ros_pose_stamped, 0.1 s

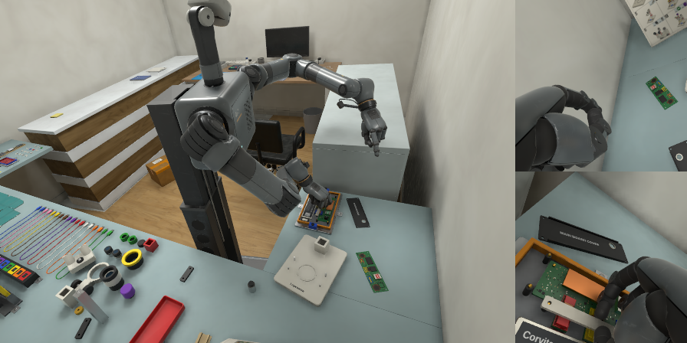R 380 107 25, 1 0 -100, 91 -40 1, 0, tips 16 35 108, 25 57 109, 6 45 63, -14 43 56. L 563 149 315, 8 -4 -100, -39 92 -7, 0, tips 35 -77 94, 30 -110 121, 6 -40 64, -13 -37 59. Base. Camera 386 -788 877, -24 78 -58, 97 20 -12
right_pose: {position: {x: 0.3801, y: 0.1071, z: 0.0255}, orientation: {x: 0.838, y: 0.546, z: 0.005, w: 0.001}}
right_gripper: {position: 0.0000}
right_thumb: {thumb_x: 0.0163, thumb_y: 0.0348, thumb_z: 0.1081}
right_index: {index_x: 0.0248, index_y: 0.0568, index_z: 0.1094}
right_middle: {middle_x: 0.0056, middle_y: 0.0451, middle_z: 0.0634}
right_ring: {ring_x: -0.0136, ring_y: 0.0433, ring_z: 0.0563}
left_pose: {position: {x: 0.5635, y: 0.1495, z: 0.3146}, orientation: {x: -0.198, y: 0.979, z: -0.029, w: 0.035}}
left_gripper: {position: 0.0000}
left_thumb: {thumb_x: 0.0351, thumb_y: -0.0773, thumb_z: 0.0943}
left_index: {index_x: 0.0295, index_y: -0.1099, index_z: 0.1207}
left_middle: {middle_x: 0.0056, middle_y: -0.0400, middle_z: 0.0645}
left_ring: {ring_x: -0.0130, ring_y: -0.0374, ring_z: 0.0593}
base: {forward: 0.0000, left: 0.0000, turn_left: 0.000}

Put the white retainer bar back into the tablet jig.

right_pose: {position: {x: 0.3801, y: 0.1071, z: 0.0252}, orientation: {x: 0.838, y: 0.546, z: 0.005, w: 0.001}}
right_gripper: {position: 0.0034}
right_thumb: {thumb_x: 0.0163, thumb_y: 0.0318, thumb_z: 0.1081}
right_index: {index_x: 0.0248, index_y: 0.0598, index_z: 0.1094}
right_middle: {middle_x: 0.0056, middle_y: 0.0452, middle_z: 0.0633}
right_ring: {ring_x: -0.0135, ring_y: 0.0433, ring_z: 0.0562}
left_pose: {position: {x: 0.5636, y: 0.1494, z: 0.3146}, orientation: {x: -0.198, y: 0.979, z: -0.029, w: 0.035}}
left_thumb: {thumb_x: 0.0352, thumb_y: -0.0771, thumb_z: 0.0941}
left_index: {index_x: 0.0295, index_y: -0.1101, index_z: 0.1206}
left_middle: {middle_x: 0.0056, middle_y: -0.0400, middle_z: 0.0644}
left_ring: {ring_x: -0.0128, ring_y: -0.0374, ring_z: 0.0596}
